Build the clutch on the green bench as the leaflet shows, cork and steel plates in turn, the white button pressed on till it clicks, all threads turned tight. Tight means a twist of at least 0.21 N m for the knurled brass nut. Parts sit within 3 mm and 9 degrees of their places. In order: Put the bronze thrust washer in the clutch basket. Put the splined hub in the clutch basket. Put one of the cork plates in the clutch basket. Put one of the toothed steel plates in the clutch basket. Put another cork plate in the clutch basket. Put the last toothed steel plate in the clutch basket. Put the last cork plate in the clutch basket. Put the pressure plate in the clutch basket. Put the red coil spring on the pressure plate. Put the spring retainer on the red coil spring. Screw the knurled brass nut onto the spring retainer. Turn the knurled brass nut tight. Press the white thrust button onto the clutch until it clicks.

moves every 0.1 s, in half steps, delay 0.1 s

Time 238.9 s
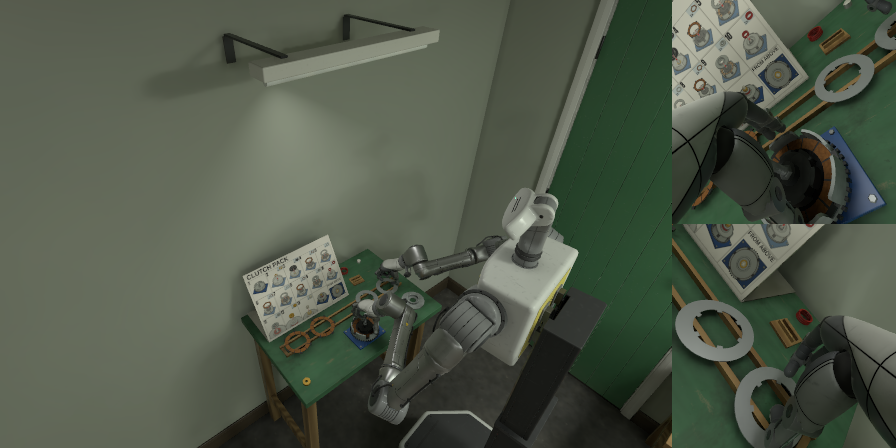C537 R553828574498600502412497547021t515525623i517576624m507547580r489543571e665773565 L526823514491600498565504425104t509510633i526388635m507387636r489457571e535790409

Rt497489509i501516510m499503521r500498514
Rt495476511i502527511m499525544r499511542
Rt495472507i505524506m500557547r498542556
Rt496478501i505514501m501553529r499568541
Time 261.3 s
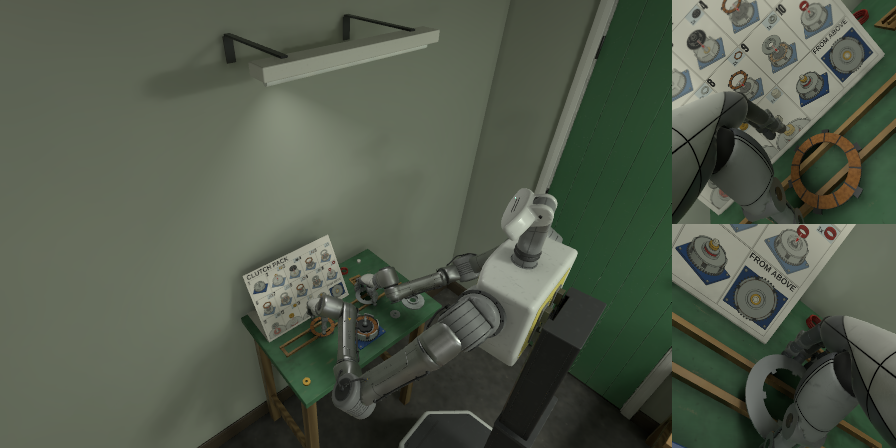C537 R528832556500600503441498581097t509495634i525606636m506608635r489606631e631781547 L477820513494600501546504411104t509510633i525389635m507387636r489457571e509770403

R503452498t499506501
R502426492500496500500t499506501e491482520
R501412478500492500500t499506501e486478523
R499420449501484497500t499506501
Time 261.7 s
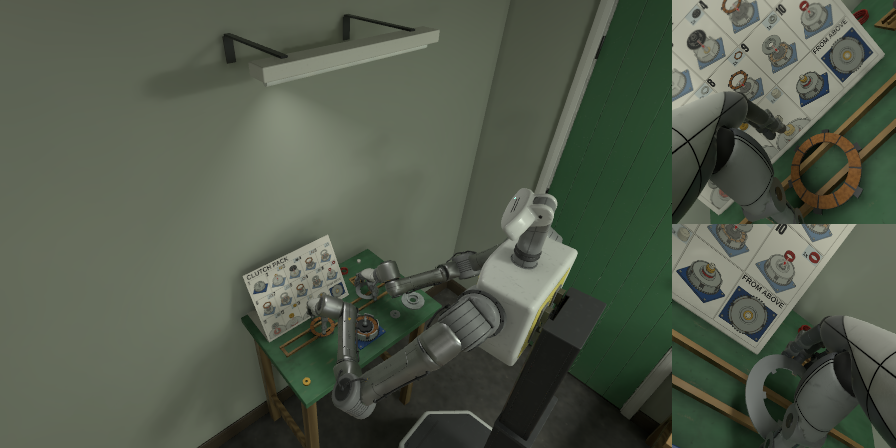C537 R528820554500600503440497580097t509495634i525606636m506608635r489606631e631780549 L477820513494600501546504411104t509510633i525389635m507387636r489457571e509770403

R497438422501474497500t499506501
R494464403501466497500t499506501
R492486395501464497500t499506501
R493498392501462497500t499506501e479500485
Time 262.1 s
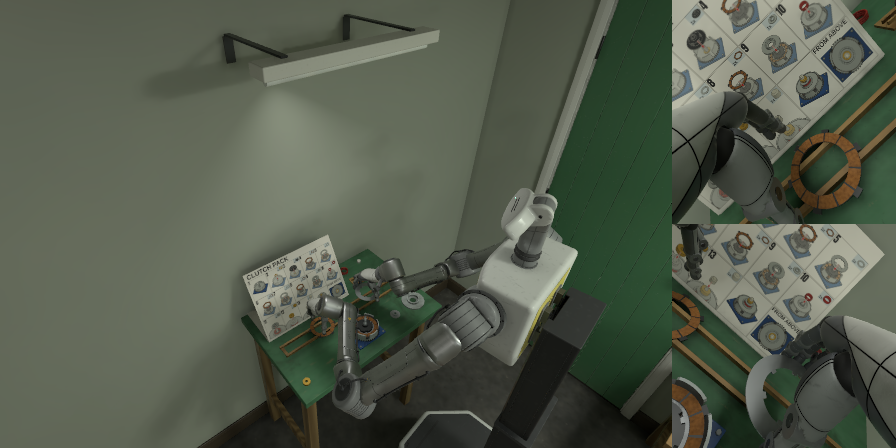C537 R526810538500600504426498567097t509495634i525606636m506608635r489606631e628778549 L477820513494600501546504411104t509510633i525389635m507387636r489457571e509770403

R493498392499462498500t499506501r500497501e477498486
R494498398499464498500t499506501e476498484
R496506409499468498500t499506501r500498501e478500483
R497526438500478500500t499506501
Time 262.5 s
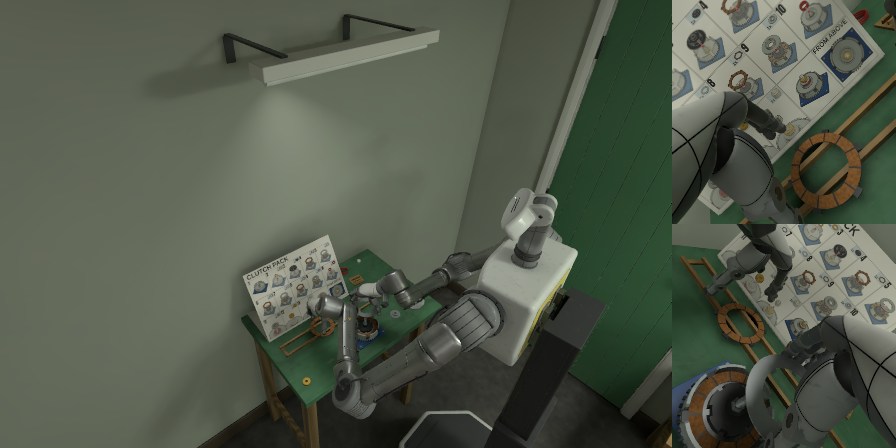C537 R525810519501600505412498548097t509495634i525606636m506608635r489606631e623778545 L477820513494600501546504411104t509510633i525389635m507387636r489457571e509770403

R500546469t499506501r501499500
R504552491498498501500t499506501
R503544498t499506501i499498501
R503526501t499506501r500499500
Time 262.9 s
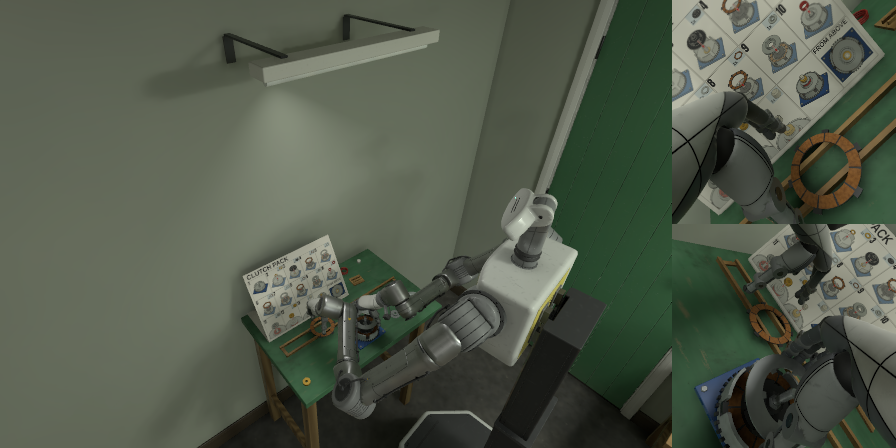C537 R524819511501600505408499539097t509495634i525606636m506608635r489606631e623780542 L477820513494600501546504411104t509510633i525389635m507387636r489457571e509770403

Rt499505501
Rt499505501
Rt499506501
Rt499506501
R503502501496498500500t499506501i500498500
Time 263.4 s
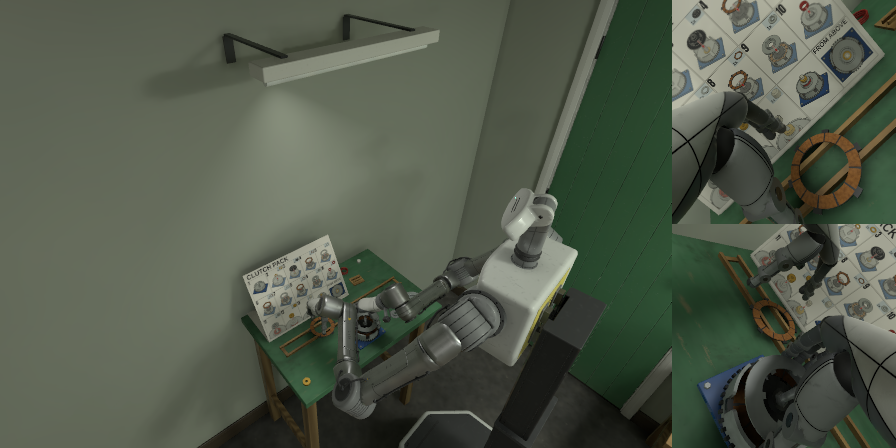C537 R524822510500600505408499539097t509494634i524607636m506608635r489606631e624781541 L477820513494600501546504411104t509510633i525389635m507387636r489457571e509770403

R503506501492498502500t499504501
Rt500501500i500499500m500499500
Rt500499500i500501500m500501500r500501500
hold
